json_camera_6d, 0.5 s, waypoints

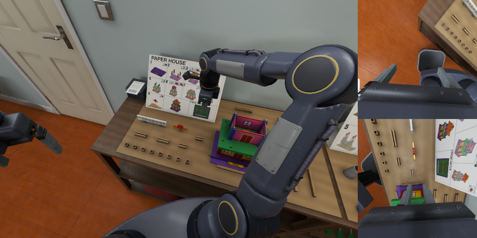R 110 -48 696, 0 63 77, 29 -74 61, 28. L -367 89 398, 0 63 78, 96 -22 18, 110. Base. Camera 727, 0 -63 -78
{"right": {"position": [0.110, -0.048, 0.696], "rotation": [-0.958, -0.221, 0.181, 0.285, -0.742, 0.607], "gripper": 0.028}, "left": {"position": [-0.367, 0.089, 0.398], "rotation": [-0.286, -0.744, 0.604, 0.958, -0.222, 0.181], "gripper": 0.110}, "base": [0.000, 0.000, 0.000]}

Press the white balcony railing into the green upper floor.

{"right": {"position": [-0.062, -0.037, 0.782], "rotation": [-0.959, -0.223, 0.177, 0.285, -0.744, 0.605], "gripper": 0.028}, "left": {"position": [-0.367, 0.089, 0.398], "rotation": [-0.286, -0.744, 0.604, 0.958, -0.222, 0.181], "gripper": 0.110}, "base": [0.000, 0.000, 0.000]}
